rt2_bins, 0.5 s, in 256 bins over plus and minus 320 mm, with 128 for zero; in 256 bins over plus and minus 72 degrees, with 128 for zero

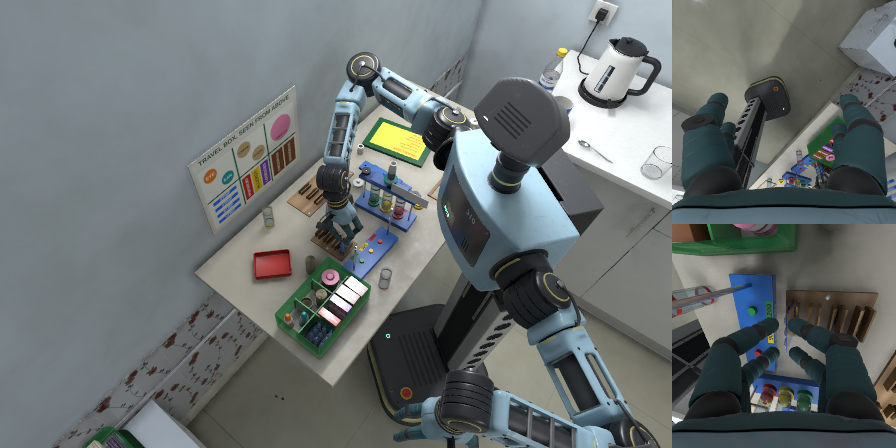R 330 -190 87, -15 19 -97, 60 -77 -24, 8, tips 19 -13 130, 19 12 130, -19 13 130, -19 -13 130. L 322 400 319, 0 -1 -100, 94 -34 0, 112, tips 19 66 131, 19 -66 131, -19 -66 131, -19 66 131. Base. Camera 546 508 1190, -15 -55 -82, -97 24 1

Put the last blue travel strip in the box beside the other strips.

0 128 128 125 129 128 128 229 128 126 129 128 132 130 128 131 129 128 125 129 128 128 128 128 128 128 0 128 128 128 128 128 128 128 128 128 128 128 128 128 128 128
